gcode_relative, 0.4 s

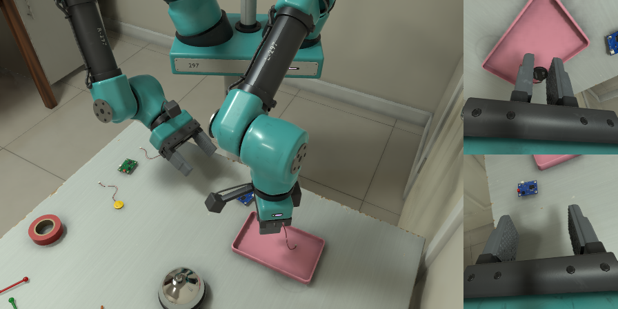R 622 -82 73, 52 72 -47, 81 -59 -1, 63. L 776 69 75, 1 0 -100, -98 -18 0, 19. Camera 1184 35 666, -70 -6 -71, -7 100 -1

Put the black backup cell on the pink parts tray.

T2 G91 G1 X-0.4 Y-0.5 Z-5.5 A0.0 B0.0 C0.0 S13.8
